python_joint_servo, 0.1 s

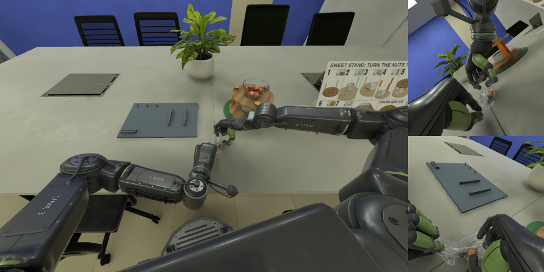R joints 82 69 -99 119 -108 36 -137, 434 -193 28, -12 32 -94, 94 33 -1, 17, tips 17 24 106, 17 70 108, 7 43 74, -10 40 66, -21 39 59. L joints 66 7 -109 118 -14 -87 96, 382 -136 24, 51 -28 -81, -72 37 -58, 0, tips 14 -42 124, 17 -54 126, 6 -45 63, -11 -43 56, -22 -42 51. Torso joints 293. Base. Head -16 50. Camera 95 -23 507, 61 -17 -77, -27 -96 0
right.servo_j([1.430, 1.213, -1.736, 2.072, -1.891, 0.627, -2.400])
right.gripper.move(0.017)
right.move_thumb(0.017, 0.024, 0.106)
right.move_index(0.017, 0.070, 0.108)
right.move_middle(0.007, 0.043, 0.074)
right.move_ring(-0.010, 0.040, 0.066)
right.move_little(-0.021, 0.039, 0.059)
left.servo_j([1.147, 0.123, -1.894, 2.054, -0.248, -1.511, 1.678])
left.gripper.move(0.000)
left.move_thumb(0.014, -0.042, 0.124)
left.move_index(0.017, -0.054, 0.126)
left.move_middle(0.006, -0.045, 0.063)
left.move_ring(-0.011, -0.043, 0.056)
left.move_little(-0.022, -0.042, 0.051)
torso.move(0.293)
base.move(0.000, 0.000, 0.000)
head.move(-0.272, 0.879)

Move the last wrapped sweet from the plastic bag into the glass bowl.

right.servo_j([1.446, 1.216, -1.727, 2.071, -1.858, 0.644, -2.419])
right.move_index(0.017, 0.069, 0.108)
right.move_ring(-0.010, 0.040, 0.065)
right.move_little(-0.021, 0.039, 0.060)
left.move_thumb(0.019, -0.072, 0.109)
left.move_index(0.023, -0.019, 0.108)
